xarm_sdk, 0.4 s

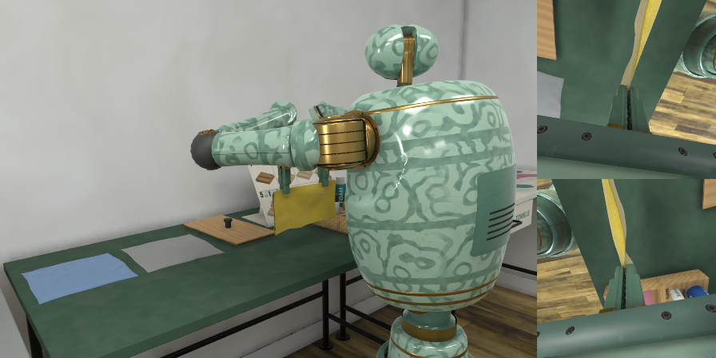R 411 -77 210, 0 0 -100, 100 1 0, 2. L 416 83 212, 0 0 -100, -100 0 0, 2. Base. Camera -500 900 466, 76 -63 -18, -64 -77 -3
right.set_servo_cartesian([411.2, -76.7, 210.1, -179.9, 0.0, 90.3])
right.set_gripper_position(16)
left.set_servo_cartesian([416.2, 82.9, 211.9, -179.9, 0.0, -89.8])
left.set_gripper_position(16)
base.move(0.0, 0.0, 0.0)

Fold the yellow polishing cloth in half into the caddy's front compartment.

right.set_servo_cartesian([410.9, -76.5, 210.2, -179.9, 0.0, 90.3])
right.set_gripper_position(0)
left.set_servo_cartesian([416.0, 83.0, 212.1, -179.9, 0.0, -89.7])
left.set_gripper_position(0)
base.move(0.7, -112.1, -0.2)
